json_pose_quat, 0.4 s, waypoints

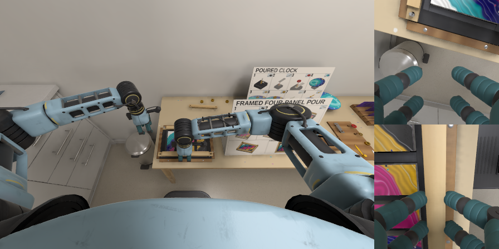R 331 11 59, 0 -1 -100, -100 0 0, 14, tips 19 -16 130, 19 14 130, -19 15 130, -19 -16 130. L 441 201 121, 0 0 -100, -97 -26 0, 29, tips 18 23 131, 19 -23 131, -19 -22 131, -19 23 131. Base. Head 0 57. Camera 124 1 647, 54 0 -84, 0 -100 0
{"right": {"position": [0.331, 0.011, 0.059], "rotation": [0.002, 0.706, -0.708, 0.002], "gripper": 0.014, "thumb": [0.019, -0.016, 0.130], "index": [0.019, 0.014, 0.130], "middle": [-0.019, 0.015, 0.130], "ring": [-0.019, -0.016, 0.130]}, "left": {"position": [0.441, 0.201, 0.121], "rotation": [0.002, 0.794, -0.608, -0.001], "gripper": 0.029, "thumb": [0.018, 0.023, 0.131], "index": [0.019, -0.023, 0.131], "middle": [-0.019, -0.022, 0.131], "ring": [-0.019, 0.023, 0.131]}, "base": [0.000, 0.000, 0.000], "head": [0.001, 1.001]}

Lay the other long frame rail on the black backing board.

{"right": {"position": [0.331, 0.011, 0.054], "rotation": [0.000, 0.706, -0.709, 0.002], "gripper": 0.000, "thumb": [0.019, -0.005, 0.126], "index": [0.019, -0.006, 0.119], "middle": [-0.019, -0.006, 0.120], "ring": [-0.019, 0.006, 0.120]}, "left": {"position": [0.441, 0.200, 0.121], "middle": [-0.019, -0.023, 0.131]}, "head": [0.004, 1.000]}
